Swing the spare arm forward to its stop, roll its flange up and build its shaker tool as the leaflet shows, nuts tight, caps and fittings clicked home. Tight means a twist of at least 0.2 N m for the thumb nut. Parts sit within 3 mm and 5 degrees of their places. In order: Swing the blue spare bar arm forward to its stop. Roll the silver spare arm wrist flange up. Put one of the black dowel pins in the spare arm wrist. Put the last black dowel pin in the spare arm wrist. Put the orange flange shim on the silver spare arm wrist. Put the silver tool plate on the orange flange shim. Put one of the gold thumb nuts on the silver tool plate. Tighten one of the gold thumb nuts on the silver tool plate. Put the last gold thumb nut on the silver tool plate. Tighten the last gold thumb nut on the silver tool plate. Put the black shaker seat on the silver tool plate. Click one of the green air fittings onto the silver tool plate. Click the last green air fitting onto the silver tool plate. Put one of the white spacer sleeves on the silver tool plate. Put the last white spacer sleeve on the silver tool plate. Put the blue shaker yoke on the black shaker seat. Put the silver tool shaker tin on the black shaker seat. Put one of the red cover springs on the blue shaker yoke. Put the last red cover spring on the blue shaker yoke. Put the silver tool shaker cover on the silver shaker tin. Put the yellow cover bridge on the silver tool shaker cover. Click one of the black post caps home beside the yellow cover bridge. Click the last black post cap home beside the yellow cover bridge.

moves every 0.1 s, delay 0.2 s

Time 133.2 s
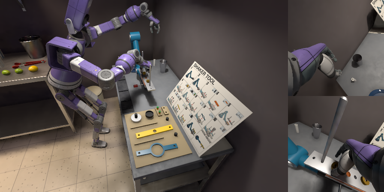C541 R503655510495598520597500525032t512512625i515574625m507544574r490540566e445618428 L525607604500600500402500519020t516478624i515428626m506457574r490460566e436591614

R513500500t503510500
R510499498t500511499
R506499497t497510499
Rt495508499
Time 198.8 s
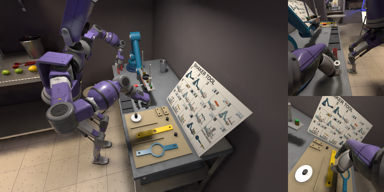C541 R497650403500600500600500508016t515525624i515568626m506543574r490540566e424603342 L428683590456587476451500587014t515474624i515433626m507457574r490460566e393601589

Lt500496500i501506500
Lt500496500i501506500
Lt500498500i500503500
Lt500496499i500505498
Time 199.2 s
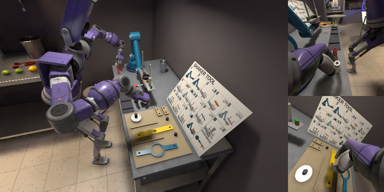C541 R497650403500600500600500508016t515525624i515568626m506543574r490540566e424603342 L428683590456587476451500587008t515470625i516439626m506457574r490460566e393601589

Lt501492498i501509497m500500498r500499498
Lt501488496i502512495m500500497r500500497
Li502511496
Lt501488496i502512496m500500497r500500497
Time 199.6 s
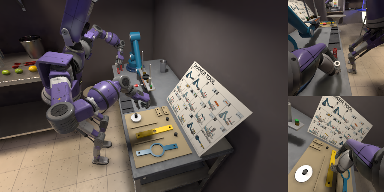C541 R497650403500600500600500508016t515525624i515568626m506543574r490540566e424603342 L428683590456587476451500587006t515470624i516441625m507456572r490460564e393601589

Lm500500497r500500497
Lt501488497m500500497
L500498499500499500500m500500497r500500497
L502485494500497500500
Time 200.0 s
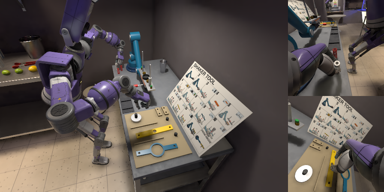C541 R497650403500600500600500508016t515525624i515568626m506543574r490540566e424603342 L428683590456587476451500587006t515469624i516441625m507456569r490460561e393601589

L505471489500495500500m500500497r500499497
L508462480500492500500e469492498
L511459473500489500500m500500497r500499498e464495495
L512458469499487500500e467494494
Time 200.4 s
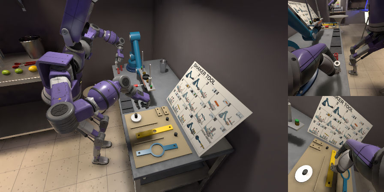C541 R497650403500600500600500508016t515525624i515568626m506543574r490540566e424603342 L430673585458587473445499584006t515469624i516441625m507456566r490459558e384598588

L512459469499486500500
L512458469499486500500m500499498r500499499
L512458469499487500500
L512459470499487500500
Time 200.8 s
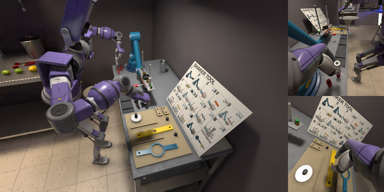C541 R497650403500600500600500508016t515525624i515568626m506543574r490540566e424603342 L435655571464587466430499571006t515469624i516441625m507456564r490458556e371595586

L513459470499487500500
L516459470499487500500
L520461471499487500500e498499499
L526463473499488500500
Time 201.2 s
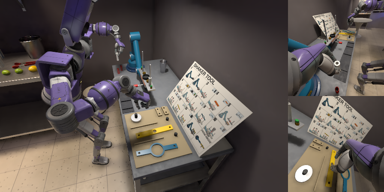C541 R497650403500600500600500508016t515525624i515568626m506543574r490540566e424603342 L441637558471587460418499557007t515469624i516441625m507455562r490458556e364592583

L531464475499488500500
L534466476499489500500
L534467477499489500500
L534467477499489500500
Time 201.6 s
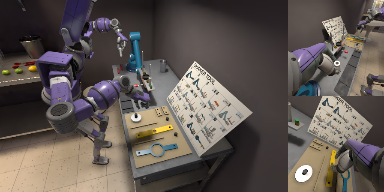C541 R497650403500600500600500508016t515525624i515568626m506543574r490540566e424602342 L454622547478587455409499542007t515469624i516441625m507455562r490458556e371592585

L534468476499489499500
L535470476500489499500
L537471475500489500500
L539475474499489500500
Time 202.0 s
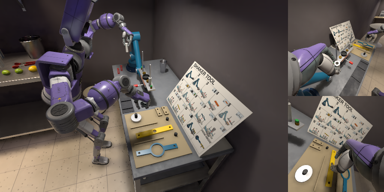C541 R497650403500600500600500508016t515525624i515568626m506543574r490540566e424602342 L469608536486587452404500527007t515469624i516441625m507455562r490458556e386592588

L541480474499489500500
L541483474500489500500
L540485475500489499500e553501488
L532495479500492499500
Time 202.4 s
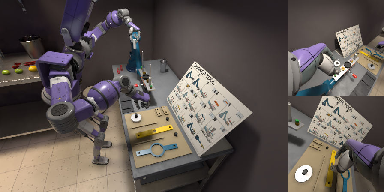C541 R497650403500600500600500508016t515525624i515568626m506543574r490540566e424602342 L486599525493586450401499512007t515469624i516441625m507455562r490458556e411597587

L520505487500495499500
L510507494
hold
L500501500500499500500
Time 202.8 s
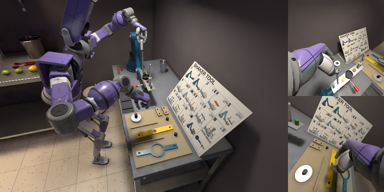C541 R497650403500600500600500508016t515525624i515568626m506543574r490540566e424603342 L496598519498586450400500503007t515469624i516441625m507455562r490458556e422597583

hold
hold
L501502501501500500500
L501504501
L501507501501500500500
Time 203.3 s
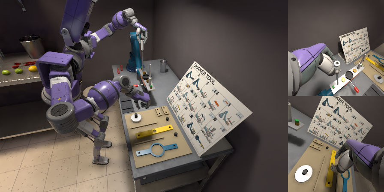C541 R497650403500600500600500508016t515525624i515568626m506543574r490540566e424603342 L497599518499586450400500502007t515469624i516441625m507455562r490458556e422597583

L500510500
L499512500
L499511500
L500507500
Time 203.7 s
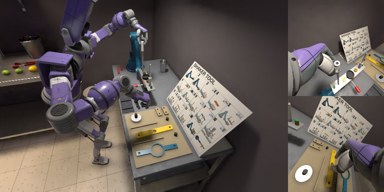C541 R497650403500600500600500508016t515525624i515568626m506543574r490540566e424603342 L497602519499587451400500502007t515469624i516441625m507455562r490458556e421598584

hold
hold
hold
L500513500
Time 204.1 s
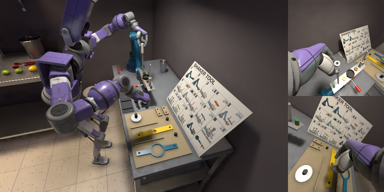C541 R497650403500600500600500508016t515525624i515568626m506543574r490540566e424603342 L497604519499587451400500502007t515469624i516441625m507455562r490458556e420598584

L500526500
L500534501
L500533500
L500534500
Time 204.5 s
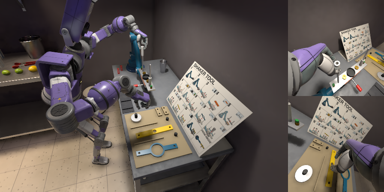C541 R497650403500600500600500508016t515525624i515568626m506543574r490540566e424603342 L497613519499587451400500503007t515469624i516441625m507455562r490458556e417600585

L500535500t500488497r500499500
L500534500
L499535500
L499534500
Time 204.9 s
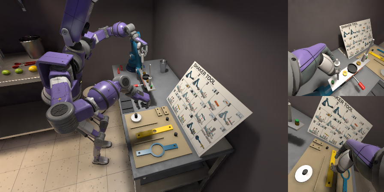C541 R497650403500600500600500508016t515525624i515568626m506543574r490540566e424603342 L497628519498587451400500503007t515469624i516441625m507455562r490457556e413602586

L500531500
L500526500
L500520501
L500513501
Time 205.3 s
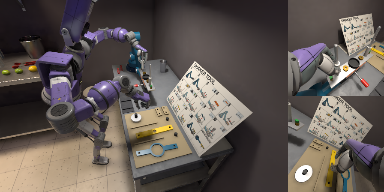C541 R497650403500600500600500508016t515525624i515568626m506543574r490540566e424603342 L497641519498587451400500503006t515469624i516441625m507455562r490457556e411604587

L500510500
L500506500
hold
hold
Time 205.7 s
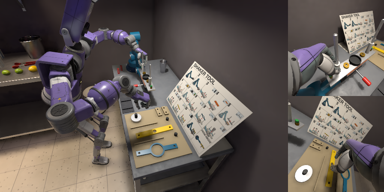C541 R497650403500600500600500508016t515525624i515568626m506543574r490540566e424603342 L497646519499587451400500503006t515469624i516441625m507455562r490457556e411605587

hold
Lt500494498i501506498
Lt500501500i500501500
Li500499500
Lt500502500i500498500
Lt500502500i500498500
Lt500503500i500497500
Lt500508500i499491500m500501504r500502504
Lt500505500r500501505
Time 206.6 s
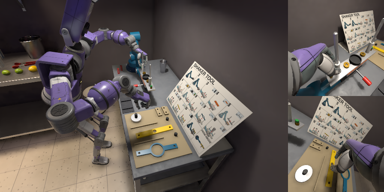C541 R497650403500600500600500508016t515525624i515568626m506543574r490540566e424603342 L497646519499587451400500503011t515472624i516437626m507455562r490457556e411605587

Lm500501508r500501505
Lm499501507r500501506
Lm499500506
Lm500500502r500501504
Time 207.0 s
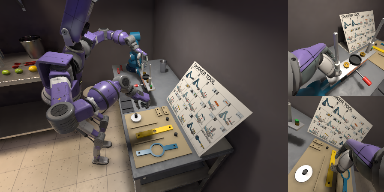C541 R497650403500600500600500508016t515525624i515568626m506543574r490540566e424603342 L497646519499587451400500503020t515477624i515429626m507457570r490458562e411605587

Lm500500502
Lm500500502
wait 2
Rt500499500i500502500m500500501
Rt499491501i500511501m499501511
Rt499478502i503523502m499512533
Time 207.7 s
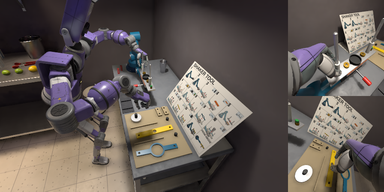C541 R497650403500600500600500508016t515525624i515569626m506543574r490540566e424603342 L497646519499587451400500502020t515477624i515429626m506457574r490459566e411605587

Rt500470500i506531499m498542547
Rt501471497i507525497m500555539
Ri505515497m501547518
Ri503507499m502528503
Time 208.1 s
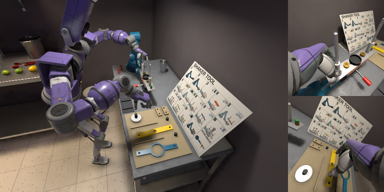C541 R497650403500600500600500508077t515497625i520599626m505577623r490540566e424603342 L497646519499587451400500503020t515477624i515429626m506457574r490459566e411605587

Rm501513499
Ri501500500
hold
hold
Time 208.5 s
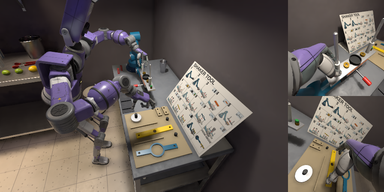C541 R497650403500600500600500508096t515488623i523605625m506606625r490540566e424603342 L497646519499587451400500503020t515477624i515429626m506457574r490459566e411605587

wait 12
R505507489500507500500t500503501i500499500m500497500 L500490507506495502500
R511515478500515500500 L500479515512490503500
R513518472500518499500 L499474518514488503500
R514518472499518499500 L495474517515487503500e507491499
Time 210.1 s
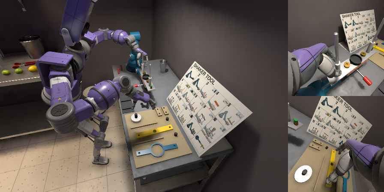C541 R498652400500600500600500501096t515489623i523602626m506605625r490540566e423604342 L497643521499590456400498498020t515477624i515429626m506457574r490459566e412604587

R514519471499519499500 L488472516515487503500
R514519472499519499500 L480472515515488503500
R513518472499519499500 L473473515515488503500
R513518472500518499500 L469475515515488503500
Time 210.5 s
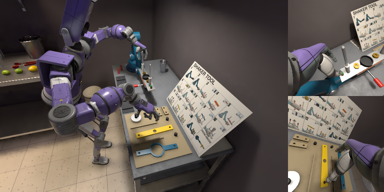C541 R504661387501600500596499474096t515491624i523599626m506604625r490540566e424606343 L493632529502597476402497478020t515477624i515429626m506457574r490459566e414600586

R513519472500519499500 L469478515514489503500
R514518473499519499500 L473483513511491503500
R514518473499519500500e512505507 L483490508507494503500
R513517474499518500500
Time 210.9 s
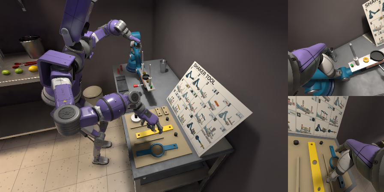C541 R510668375501600500585499448096t515491624i523599626m506604625r490540566e428610345 L481622536502600496408500462020t515477624i515429626m506457574r490459566e413597586

R513516475499518499500
R511517476499518499500
R508521482499513499500
R505524490500507499500
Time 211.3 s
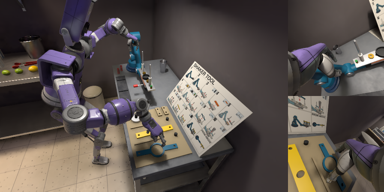C541 R516676364501600498568498427096t515491624i523599626m506604625r490540566e433612348 L478620538500600500409500458020t515477624i515429626m506457574r490459566e414597586

R503516495500503500500
R501505498
R500500500
hold
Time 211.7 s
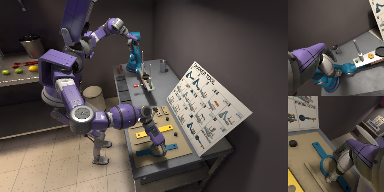C541 R518683360501600498560498420096t515491624i523599626m506604625r490540566e435615350 L478620538500600500409500459020t515477624i515429626m506457574r490459566e414597586

R500502500
R500510500500501499500
R499518500
R499521500
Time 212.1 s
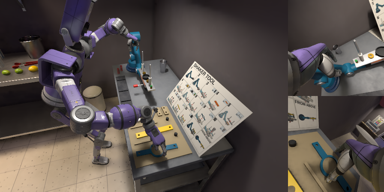C541 R518685360502600498560497420096t515491624i523599626m506604625r490540566e435616351 L478620538500600500409500459020t515477624i515429626m506457574r490459566e414597586

R500519500e504505504
R500512500
hold
hold
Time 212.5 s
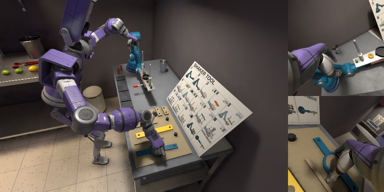C541 R517692360502600498560497420096t515490624i523599626m506604625r490540566e436618352 L478621538500600500409500459020t515477624i515429626m506457574r490459566e414597586

Rt500505501i501503499m500496500
Rt500508501i501501499m500494500
hold
Ri500501499m500494501
Rt500507500m500494500
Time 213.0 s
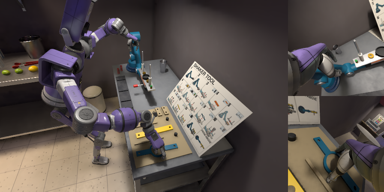C541 R517692360502600498560497420091t515492624i524597627m506599625r490540566e436618352 L478620538500600500409500459020t515477624i515429626m506457574r490459566e414597586

Ri500503498
Rt500507501i500508498m500495500
R500502500499500500500t500508501m500495500
R500502499t500504501m500499500
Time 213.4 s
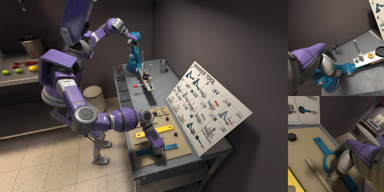C541 R517692360502600498560498420083t515497624i523596627m506593625r490540566e436618352 L478620538500600500409500459020t515477624i515429626m506457574r490459566e414597586

Rt501517501i500496501m500494500r500500499
Rt501532500i500487503m500487499r500500497
Rt502543497i499482504m500482498
R500502499m500481498r500500497
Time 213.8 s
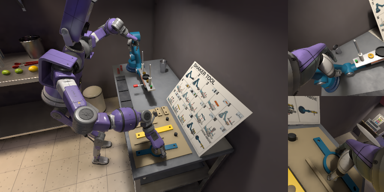C541 R517692360502600498560498420083t515498624i523599626m506592625r490540566e436618352 L478620538500600500409500459020t515477624i515429626m506457574r490459566e414597586

R500502499t502539496m500480497r500500497
R500501499
Rr500500497
R501500499r500500497
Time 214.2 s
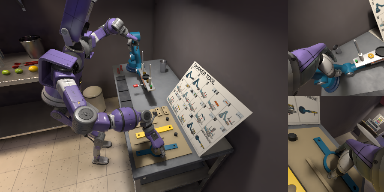C541 R517692360502600498560498420077t515501625i523594628m506593625r490540562e436618352 L478620538500600500409500459020t515477624i515429626m506457574r490459566e414597586

L500500500
R500499499i499489501m500479497r500501497
hold
R500498500
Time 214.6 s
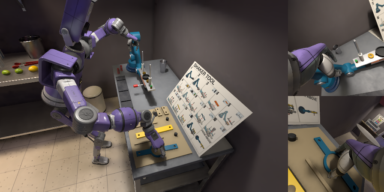C541 R517692360502600498560497420077t516502625i524595628m506593625r490540559e436618352 L478620538500600500409500459020t515477624i515429626m506457574r490459566e414597586

R500500500t501536495i499485501m501479497r500501499
R500499499
R500497499
R500497500t501533495i499489501m500475496r500502499
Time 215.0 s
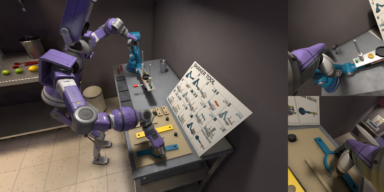C541 R517691360502600497560496420073t515505625i524594627m506592625r490541556e436618352 L478620538500600500409500459020t515477624i515429626m506457574r490459566e414597586

R500496500
hold
hold
hold
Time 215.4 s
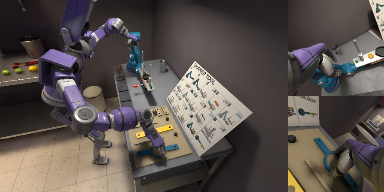C541 R517689360502600497560497420070t515507625i524591628m506594626r490543555e436617351 L478620538500600500409500459020t515477624i515429626m506457574r490459566e414597586

R501484505500498500500
R501468512500496500500
R501463524500492500500t503532490i499488497m500479495
R501465536500489500500t502518493i499485496m500488498
